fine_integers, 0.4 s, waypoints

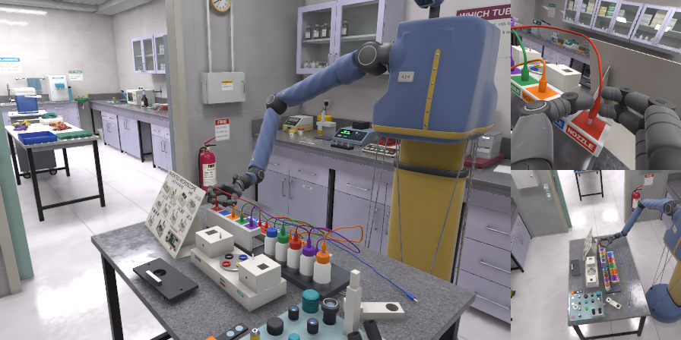R 731 -600 148, 96 29 -5, 29 -92 26, 6, tips 0 -14 157, 15 17 159, -15 13 160. Base. Camera 1669 499 690, -71 -65 -27, -68 74 -1
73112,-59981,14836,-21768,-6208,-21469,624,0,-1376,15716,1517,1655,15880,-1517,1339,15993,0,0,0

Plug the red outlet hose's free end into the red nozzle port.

73330,-60012,14627,-21769,-6207,-21466,0,0,-915,15484,1517,1454,15796,-1517,807,15721,3,0,0
